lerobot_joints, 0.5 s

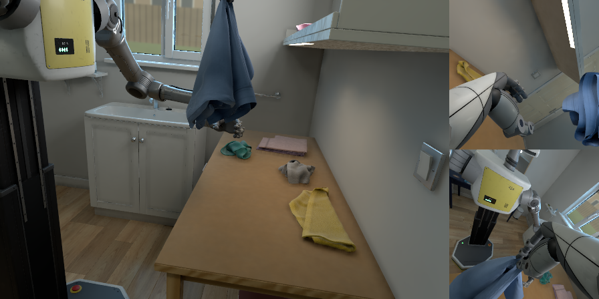R joints 102 36 -55 81 141 -100 -65, 530 25 1473, 0 0 -100, -85 53 0, 0, tips 17 38 133, 24 50 134, 6 50 135, -11 51 132. L joints -1 47 -9 97 139 -42 -5, 534 268 1071, 1 -100 1, -100 -1 0, 54, tips 13 -16 134, 25 -86 135, 7 -85 135, -11 -86 131. Torso joints 938. Base. Camera 652 -802 1363, -10 94 -33, 99 14 8
{"right_j1.pos": 102.4, "right_j2.pos": 35.9, "right_j3.pos": -54.9, "right_j4.pos": 80.8, "right_j5.pos": 140.9, "right_j6.pos": -100.4, "right_j7.pos": -64.6, "right_grip.pos": 0, "right_thumb_x.pos": 16.5, "right_thumb_y.pos": 37.9, "right_thumb_z.pos": 133.3, "right_index_x.pos": 24.4, "right_index_y.pos": 50.3, "right_index_z.pos": 134.4, "right_middle_x.pos": 6.1, "right_middle_y.pos": 50.2, "right_middle_z.pos": 135.1, "right_ring_x.pos": -11.2, "right_ring_y.pos": 51.2, "right_ring_z.pos": 131.6, "left_j1.pos": -0.6, "left_j2.pos": 46.6, "left_j3.pos": -9.4, "left_j4.pos": 96.5, "left_j5.pos": 139.3, "left_j6.pos": -41.7, "left_j7.pos": -4.6, "left_grip.pos": 52, "left_thumb_x.pos": 12.9, "left_thumb_y.pos": -15.8, "left_thumb_z.pos": 134.0, "left_index_x.pos": 24.7, "left_index_y.pos": -85.8, "left_index_z.pos": 135.1, "left_middle_x.pos": 6.6, "left_middle_y.pos": -85.4, "left_middle_z.pos": 135.3, "left_ring_x.pos": -11.2, "left_ring_y.pos": -86.3, "left_ring_z.pos": 131.2, "t1.pos": 938.4, "forward.pos": 0.0, "left.pos": 0.0, "turn_left.pos": 0.0}

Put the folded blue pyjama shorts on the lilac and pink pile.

{"right_j1.pos": 101.5, "right_j2.pos": 40.2, "right_j3.pos": -55.6, "right_j4.pos": 85.2, "right_j5.pos": 139.7, "right_j6.pos": -91.2, "right_j7.pos": -55.6, "right_grip.pos": 0, "right_thumb_x.pos": 20.2, "right_thumb_y.pos": 67.8, "right_thumb_z.pos": 119.8, "right_index_x.pos": 19.5, "right_index_y.pos": 33.1, "right_index_z.pos": 125.7, "right_middle_x.pos": 5.4, "right_middle_y.pos": 40.8, "right_middle_z.pos": 129.5, "right_ring_x.pos": -11.2, "right_ring_y.pos": 51.2, "right_ring_z.pos": 131.6, "left_j1.pos": -0.6, "left_j2.pos": 46.7, "left_j3.pos": -9.4, "left_j4.pos": 96.6, "left_j5.pos": 139.4, "left_j6.pos": -41.7, "left_j7.pos": -4.6, "left_grip.pos": 51, "left_thumb_x.pos": 13.0, "left_thumb_y.pos": -15.8, "left_thumb_z.pos": 134.0, "left_index_x.pos": 24.6, "left_index_y.pos": -85.9, "left_index_z.pos": 135.1, "left_middle_x.pos": 6.3, "left_middle_y.pos": -85.9, "left_middle_z.pos": 134.8, "left_ring_x.pos": -11.1, "left_ring_y.pos": -86.2, "left_ring_z.pos": 132.0, "t1.pos": 938.1, "forward.pos": -0.2, "left.pos": 0.0, "turn_left.pos": 0.0}
